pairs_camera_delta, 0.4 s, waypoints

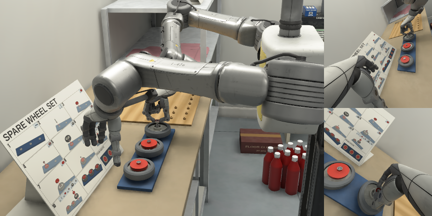R -17 49 1444, 2 93 37, -98 -6 20, 6, tips 17 34 122, 19 66 123, 7 48 72, -11 45 63. L -132 102 955, 3 91 41, 55 33 -77, 104, tips 9 10 133, 25 -112 135, 6 -113 135, -11 -113 131. Base. Camera 708, -4 -91 -41

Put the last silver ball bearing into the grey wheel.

R: position x=+0 y=+13 z=+6 rotation rx=+0.6 ry=+0.2 rz=-0.7 grip=-6 thumb thumb_x=+0 thumb_y=+4 thumb_z=-1 index index_x=+1 index_y=-4 index_z=-2 middle middle_x=+0 middle_y=+0 middle_z=+0 ring ring_x=+0 ring_y=+0 ring_z=+0 | L: position x=+0 y=+0 z=+0 rotation rx=+0.1 ry=+0.0 rz=+0.0 | base forward=+0 left=+0 turn_left=+0.0
